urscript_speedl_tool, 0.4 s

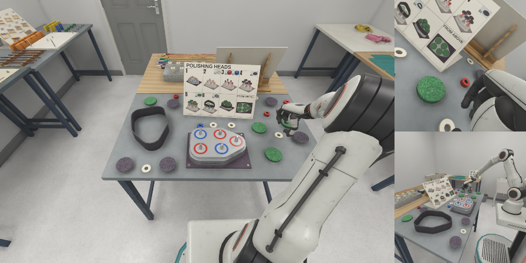R 445 652 603, 0 100 0, -12 0 99, 27, tips 24 32 154, 24 100 156, 9 62 105, -14 57 94, -30 56 85. Base. Camera 713, 0 75 66, 100 0 0

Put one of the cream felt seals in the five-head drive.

speedl(in_tool([-0.013, -0.005, 0.086, 0.00, 0.00, -0.02]), a=5)
rq_move(205)
set_thumb([0.000, 0.000, 0.000])
set_index([0.000, 0.000, 0.000])
set_middle([0.000, 0.000, 0.000])
set_ring([0.000, 0.000, 0.000])
set_little([0.000, 0.000, 0.000])
set_base([0.001, 0.000, 0.000])
